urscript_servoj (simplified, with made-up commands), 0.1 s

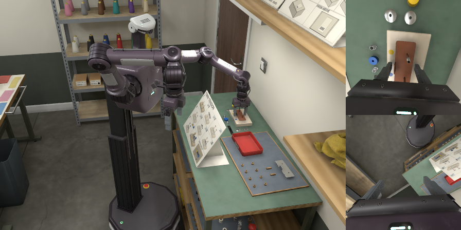R joints -1 146 17 104 -84 57 117, 396 -347 497, 0 0 -100, 0 100 0, 110. L joints 80 53 -111 52 -63 13 34, 523 503 46, 0 0 -100, 86 50 0, 62. Torso joints 843. Base. Camera 830 -1355 1238, -33 77 -55, 92 39 -1
right: servoj([-0.0139, 2.5532, 0.2941, 1.8119, -1.4648, 1.0029, 2.0366])
right: rq_move(0)
left: servoj([1.4012, 0.9248, -1.9455, 0.9086, -1.0916, 0.2229, 0.5863])
left: rq_move(111)
set_torso([0.843])
set_base([0.000, 0.000, 0.0000])

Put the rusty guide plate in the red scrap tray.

left: servoj([1.4013, 0.9256, -1.9455, 0.9097, -1.0919, 0.2223, 0.5865])
left: rq_move(167)
